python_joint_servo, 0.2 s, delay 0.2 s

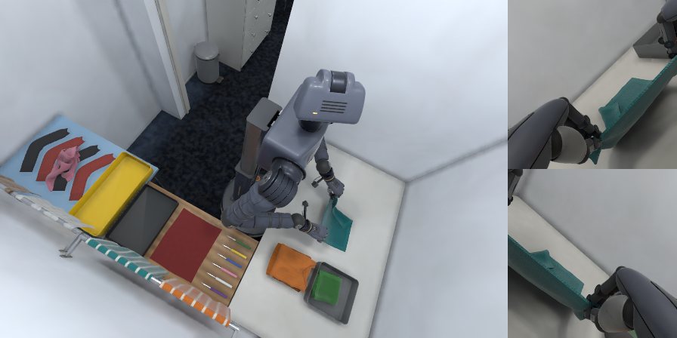R joints -21 22 -26 112 -22 -31 37, 397 -126 895, 34 9 -94, 91 22 35, 0, tips 15 42 124, 22 51 126, 6 50 125, -12 47 122, -27 49 109. L joints -9 30 -47 117 -30 -52 58, 375 91 907, 26 -5 -96, -95 17 -27, 0, tips 15 -43 124, 23 -53 126, 5 -42 123, -13 -47 122, -28 -49 109. Torso joints 890. Base. Camera 48 -497 2085, -10 38 -92, 85 51 12
right.servo_j([-0.364, 0.378, -0.462, 1.959, -0.381, -0.540, 0.646])
right.gripper.move(0.000)
right.move_thumb(0.015, 0.042, 0.124)
right.move_index(0.022, 0.051, 0.126)
right.move_middle(0.006, 0.050, 0.125)
right.move_ring(-0.012, 0.047, 0.122)
right.move_little(-0.027, 0.049, 0.109)
left.servo_j([-0.163, 0.520, -0.827, 2.035, -0.525, -0.914, 1.015])
left.gripper.move(0.000)
left.move_thumb(0.015, -0.043, 0.124)
left.move_index(0.023, -0.053, 0.126)
left.move_middle(0.005, -0.042, 0.123)
left.move_ring(-0.013, -0.047, 0.122)
left.move_little(-0.028, -0.049, 0.109)
torso.move(0.890)
base.move(0.000, 0.000, 0.000)

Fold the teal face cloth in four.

right.servo_j([-0.316, 0.452, -0.494, 2.141, -0.284, -0.740, 0.617])
right.move_thumb(0.022, 0.087, 0.095)
right.move_index(0.018, 0.023, 0.111)
right.move_middle(0.005, 0.037, 0.118)
left.servo_j([-0.145, 0.526, -0.804, 2.177, -0.477, -1.054, 0.957])
left.move_thumb(0.022, -0.086, 0.096)
left.move_index(0.018, -0.023, 0.111)
left.move_middle(0.005, -0.035, 0.118)
left.move_little(-0.028, -0.050, 0.109)
